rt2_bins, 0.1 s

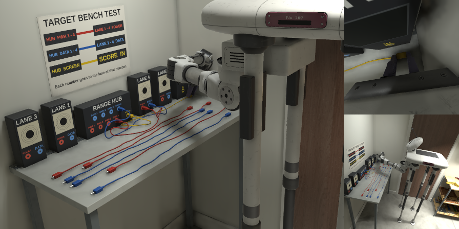R 790 -467 871, 44 -1 -90, -1 -100 1, 27. Base. Camera -333 999 1450, 61 -71 -35, -77 -63 -7

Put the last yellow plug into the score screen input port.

0 124 128 131 128 128 128 255 128 128 128
